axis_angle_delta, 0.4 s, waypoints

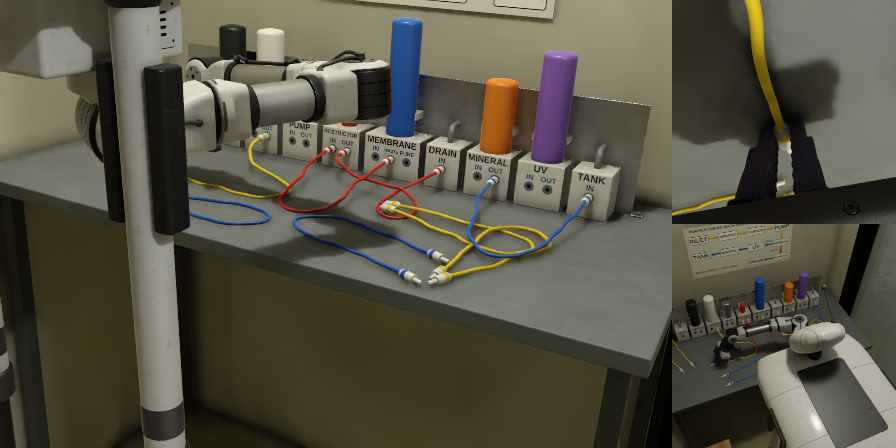R 643 309 15, 1 50 -87, -100 0 0, 12. Base. Camera -470 -717 479, 81 46 -36, 51 -86 4

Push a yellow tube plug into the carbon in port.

position: 0.4 0.2 2.5; rotation: -0.03 -0.03 -1.00 1.0; gripper: 0.0
base: 0.0 0.0 0.0
